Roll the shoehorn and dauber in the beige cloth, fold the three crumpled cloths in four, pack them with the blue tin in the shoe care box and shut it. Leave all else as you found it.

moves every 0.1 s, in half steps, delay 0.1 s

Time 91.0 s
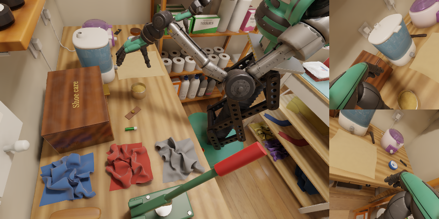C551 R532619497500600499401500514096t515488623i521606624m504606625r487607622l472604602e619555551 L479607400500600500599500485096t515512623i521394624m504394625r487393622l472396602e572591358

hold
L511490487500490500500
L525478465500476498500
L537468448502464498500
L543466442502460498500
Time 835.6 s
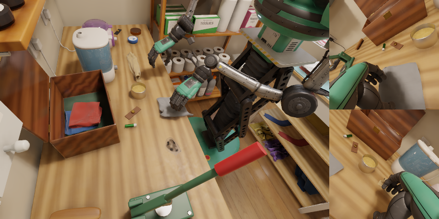C551 R507628431494600497409493460056t515512624i521582625m504582625r487582622l472585609e560557519 L531640378491600496582509557055t515489625i521418626m504418626r488417622l472416609e627594344

R523502472494494505500 L520484480497538510500
R538506456493490507500i500502500 L520484480499538510500
R543508450491490507500 L520486480499538508500
R542508452491490507500t500497500i500503500m500502500r501503500l500502500 L520488480499536510500t500504500i500496500m500496500r500496500l500496500
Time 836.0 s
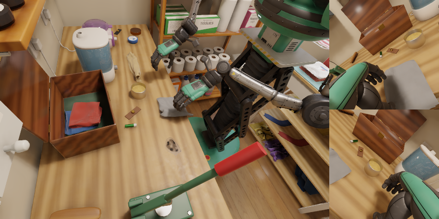C551 R513629424490599492411488456059t515510624i521584625m504584625r487584622l472587609e561560518 L535637374484599498593516533056t515489625i521418626m504418626r488417622l472415609e634589331

R538508454493490507500i500502500 L521494484499532512500
R536508458493488507500m500502500l500501500 L521500486501528512500
R534508459491488507500e503518486 L519502488503526512500
R534508461491490507500 L519500488503526512500
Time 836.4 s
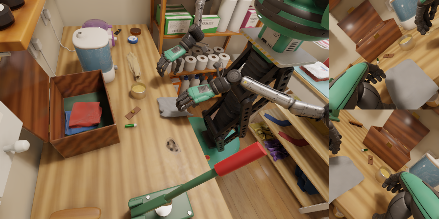C551 R520631415486598486415481450064t515507624i521586625m504586625r488587622l472589609e562565515 L539636372476597502596524513063t515492625i521414626m504414626r488413622l472411609e641582320

R534508459493490507500 L519502488503528512500
R529506467494492505500 L519502486503528514500
L521502486503528514500
R502500496498498502500 L517502490503522510500
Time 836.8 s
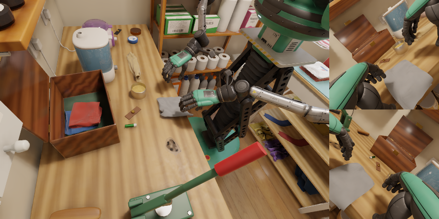C551 R525632408484597481419476447064t515507624i521586625m504586625r488587622l472589609e563568512 L543636369468594510594532495063t515492625i521414626m504414626r488413622l472411609e646574313

hold
L500500500
R500500502
hold
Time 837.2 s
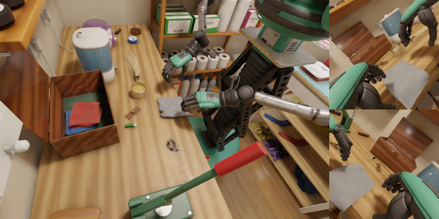C551 R525632408483597481419475446064t515507624i521586625m504586625r488587622l472589609e563568512 L544637369467594512594534491063t515492625i521414626m504414626r488413622l472411609e647573312

hold
hold
R518508478496498502500
R536514456493494507500
R551520441489492511500
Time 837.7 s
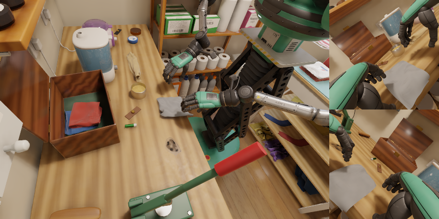C551 R528634404482596478421473446064t515507624i521586625m504586625r488587622l472589609e565571510 L544637369467594512594534491063t515492625i521414626m504414626r488413622l472411609e647573312

R547520443489492513500t500498500i500503500m500502500r500502500 L502502500500500502500t500503500i500497500m500497500r500497500l500497499
R545526462487494515500t500496500i500504500m500504500r500504500l500502500e528534477 L509512511501500510500t500504500i500496500m500496500r500496500l500496499e520514518
R538530480488498517500 L518526524502500518500e542530544
R538534494486500517500i500502500l500502499 L525534532502500522500
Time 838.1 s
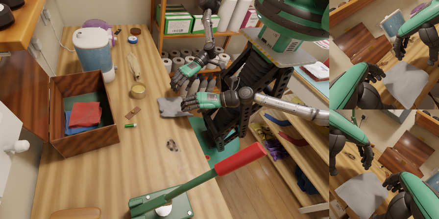C551 R536639396473592470426461445070t515504624i521589625m504590625r488590622l472591609e570579506 L545639371461591513591540491070t515496625i521411626m504411626r488410622l472407608e651575315

R536534497486500517500t500498500i500502500m500502500r500502500l500503499 L523532534502500524500t500504500i500497500m500497500r500497500l500498499
R524530498487500515500t500494500i500506500m500506500r500506500l500507497 L509520527502500524500t500507500i500494500m500493500r500494500l500495498
R512522497489500513500l500505498 L501516514502500520500m500494500e564542620
R502518498491500511500i500504500l500503499 L500522500499500514500e557536637
